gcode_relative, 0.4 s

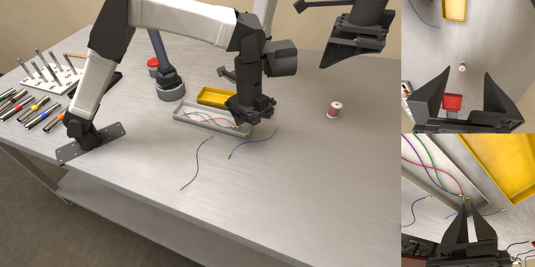R 278 80 35, 14 2 -99, -3 100 1, 13. L 328 304 167, 0 -2 -100, -48 88 -2, 75. Camera 619 -213 478, -61 30 -74, 52 85 -9

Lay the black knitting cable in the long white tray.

T1 G91 G1 X12.1 Y-39.6 Z26.2 A-0.6 B0.9 C-11.5 S22.3
